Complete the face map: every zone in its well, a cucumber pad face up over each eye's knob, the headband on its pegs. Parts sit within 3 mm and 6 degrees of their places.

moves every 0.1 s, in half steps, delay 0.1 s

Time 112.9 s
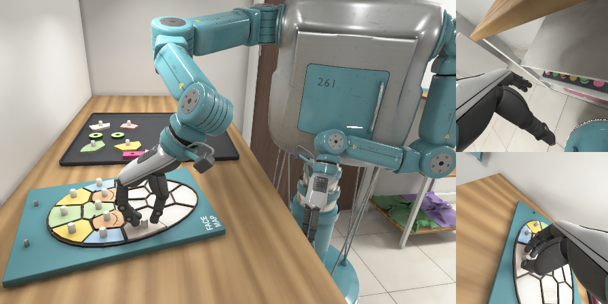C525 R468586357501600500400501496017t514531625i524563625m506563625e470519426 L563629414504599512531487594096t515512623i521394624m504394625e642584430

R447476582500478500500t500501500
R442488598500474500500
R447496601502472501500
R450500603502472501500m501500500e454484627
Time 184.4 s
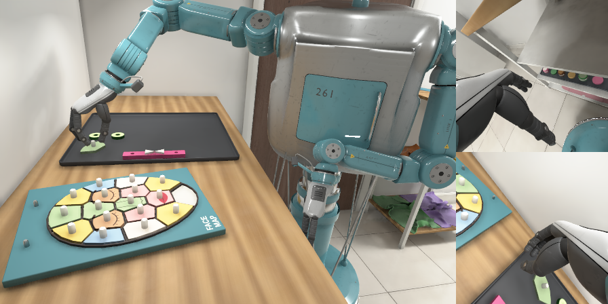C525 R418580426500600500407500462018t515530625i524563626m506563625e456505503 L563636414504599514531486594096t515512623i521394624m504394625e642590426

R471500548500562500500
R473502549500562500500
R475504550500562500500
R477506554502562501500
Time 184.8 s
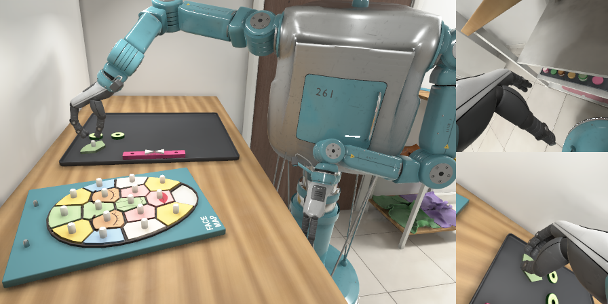C525 R413581436500600499400500506018t515530625i524563626m506563625e455506502 L563636414504599514531486594096t515512623i521394624m504394625e642590426

R480508554503558499500
R483512544501548498500
R489516531500534500500
R495512516502518501500
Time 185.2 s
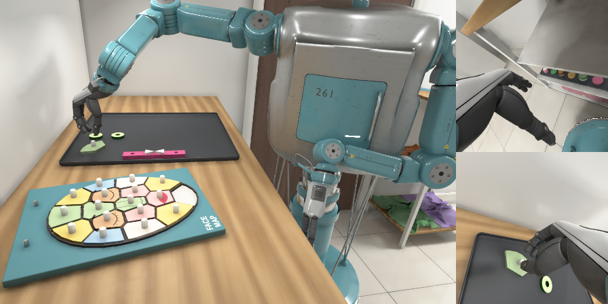C525 R409583446500600500410501543018t515530625i524563626m506563625e454507500 L563636414504599514531486594096t515512623i521394624m504394625e642590426

R498504506
hold
R500500500500500500500
hold
R501508498
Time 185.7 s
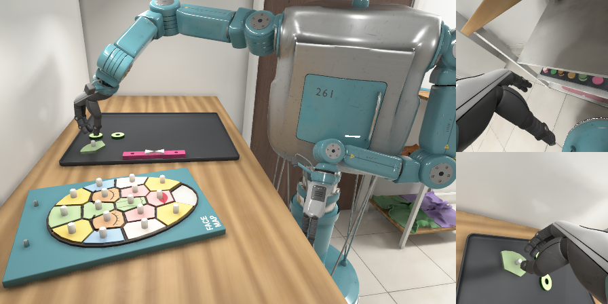C525 R408584448500600500412500548018t515530625i524563626m506563625e454508500 L563636414504599514531486594096t515512623i521394624m504394625e642590426

R501522498
R499534497
R498538499
R500532500t500506500i500494500m500495500
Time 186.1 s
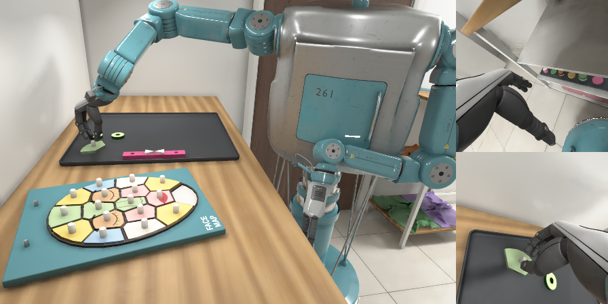C525 R408588448500600500412500548018t515530625i524563626m506563625e453510498 L563636414504599514531486594096t515512623i521394624m504394625e642590426

R502524501
R500514500t500506500i500494500m500495500
Rt500505500i500494500m500495500
Rt501505500i500494500m500495500
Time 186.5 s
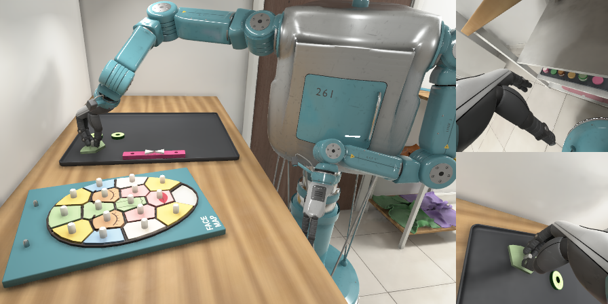C525 R408593448500600500412500548008t515535625i524557626m506558625e453512497 L563636414504599514531486594096t515512623i521394624m504394625e642590426

Rt501503499i499496499m500499499
Rt501506498m500498498
Rt501508497i499497498m500497498
hold
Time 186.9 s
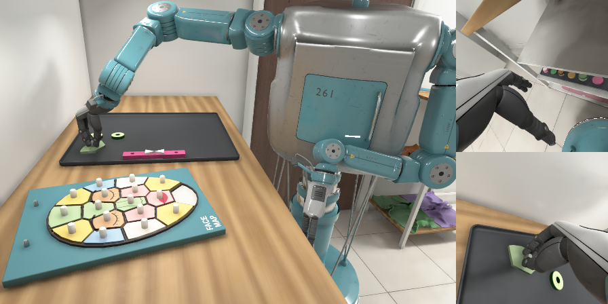C525 R408593448500600500412500548004t515537625i524555626m507557625e453512497 L563636414504599514531486594096t515512623i521394624m504394625e642590426

R500498500t501508498i499496499m500496499
R501484498500498500500
R502464494500494500500
R506452483500480500500
R515454469500464500500
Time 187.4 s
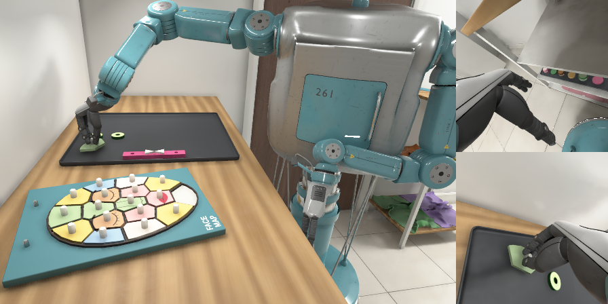C525 R408589447500600500411500546004t515537625i524555626m507557626e453510498 L563636414504599514531486594096t515512623i521394624m504394625e642590426

R520464458500450500500
R524476451498442499500e508488517
R526486448498438499500
R528492449500438500500
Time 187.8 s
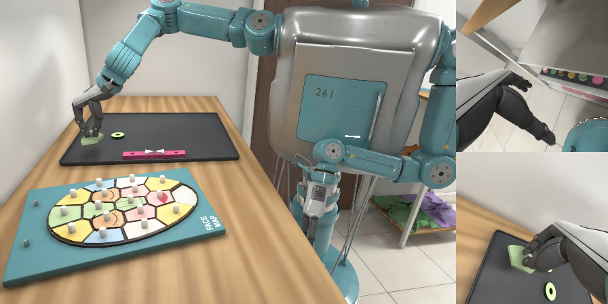C525 R412582439500600500401500515004t515537625i524555626m507557626e455506501 L563636414504599514531486594096t515512623i521394624m504394625e642590426

R529496452500438500500
R530498453500438500500
R531500456500438500500
R531500456498438499500
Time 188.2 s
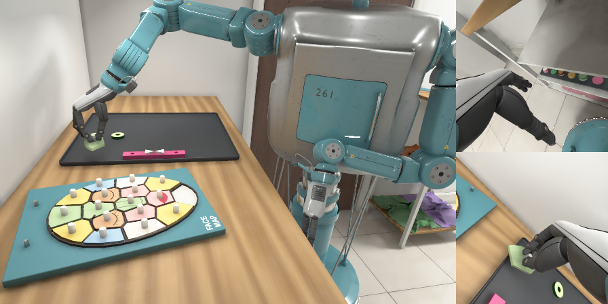C525 R418581429500600500405500470004t515537625i524555626m507557626e456505503 L563636414504599514531486594096t515512623i521394624m504394625e642590426

R533500457498438499500
R534498458500438500500
R536500459500438500500
R535500461498438499500
